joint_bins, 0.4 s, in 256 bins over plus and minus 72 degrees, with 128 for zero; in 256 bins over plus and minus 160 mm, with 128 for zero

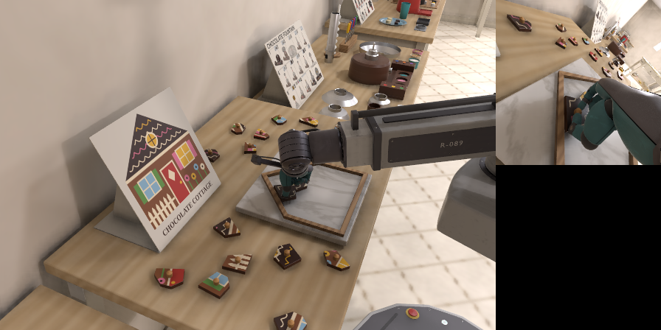R joints -47 80 39 -35 -90 108, 474 290 30, 1 1 -100, 53 -85 -1, 0, tips 18 36 104, 19 58 104, 7 32 71, -8 28 65, -17 31 57. Torso joints 670. Base. Camera -98 1014 721, 59 -59 -55, -69 -72 4

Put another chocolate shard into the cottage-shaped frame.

128 127 128 128 129 128 1 128 126 129 127 132 130 128 128 128 128 128 128 128 128 128 128 128 128 128
